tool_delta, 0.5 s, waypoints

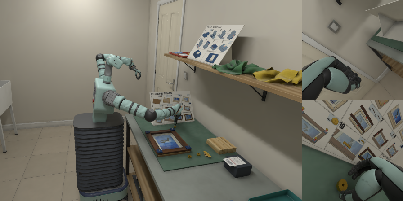R 253 758 1603, 0 100 0, 22 0 98, 36, tips 13 15 105, 20 64 105, 6 64 105. L -116 479 2089, 1 100 0, -96 1 -27, 0, tips 12 -36 104, 20 -41 105, 6 -43 105. Base. Camera 1635, 2 33 95, 100 -5 0

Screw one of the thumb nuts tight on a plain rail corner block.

R501501525499500500499t500500500i500500500m500500500 L500500500500500500500t500497499i499502500m500502499 B500500500
